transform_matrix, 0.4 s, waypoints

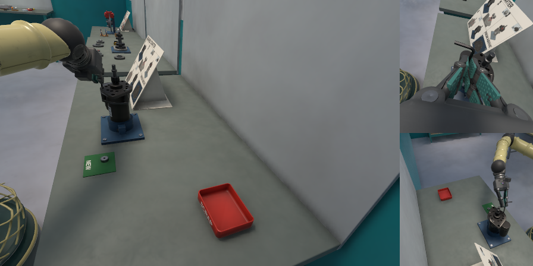R 680 -218 229, 32 75 -58, 92 -40 -1, 5. Base. Camera 608 -959 464, 47 70 -53, 86 -50 9
matrix: 0.240 0.915 0.324 0.680 0.526 -0.403 0.749 -0.218 0.816 -0.009 -0.578 0.229; gripper: 0.005
base: 0.000 0.000 0.000

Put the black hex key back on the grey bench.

matrix: 0.204 0.952 0.229 0.684 0.620 -0.306 0.722 -0.230 0.758 -0.005 -0.653 0.247; gripper: 0.000
